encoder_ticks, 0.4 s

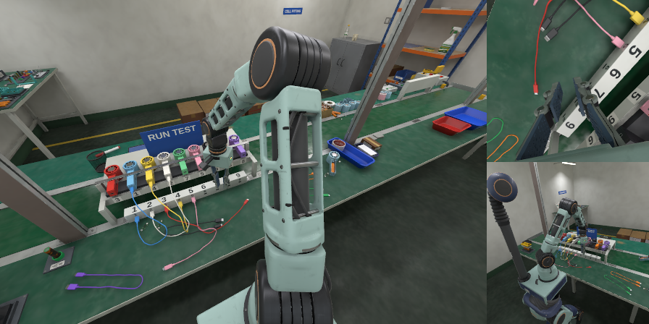R joints 27 32 28 108 -19 45 52, 495 -33 133, -1 1 -100, 65 76 1, 24. Torso joints 323. Base. Camera -5 100 716, 67 -32 -67, -43 -90 0
2350,2410,2364,3278,1829,2562,2640,24,323,0,0,2048

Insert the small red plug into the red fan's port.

2422,2426,2283,3340,1838,2463,2663,24,323,0,0,2048
